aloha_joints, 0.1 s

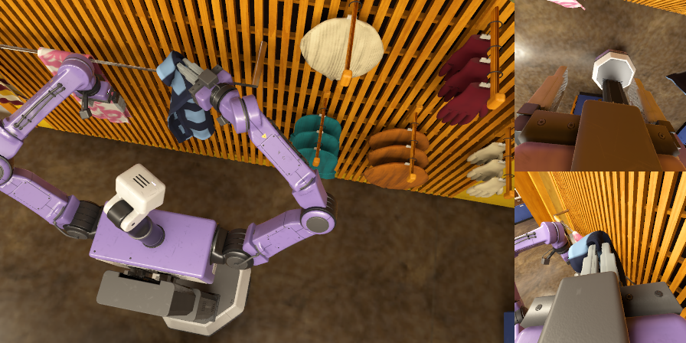R joints 151 49 87 94 120 52 171, 428 -56 1498, 54 83 -14, 84 -55 1, 7. L joints 168 44 43 99 -3 -120 77, 425 250 1218, 9 0 -100, -1 -100 0, 94. Torso joints 710. Camera -97 -344 2361, 32 7 -94, 18 -98 -1
[2.934, 0.762, 0.748, 1.730, -0.044, -2.091, 1.351, 1.00, 2.633, 0.848, 1.522, 1.636, 2.087, 0.901, 2.993, 0.08, 0.710]

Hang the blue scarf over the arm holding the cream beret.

[2.934, 0.763, 0.748, 1.732, -0.045, -2.091, 1.351, 1.00, 2.875, 0.821, 1.307, 1.526, 2.108, 0.930, 3.026, 0.06, 0.710]
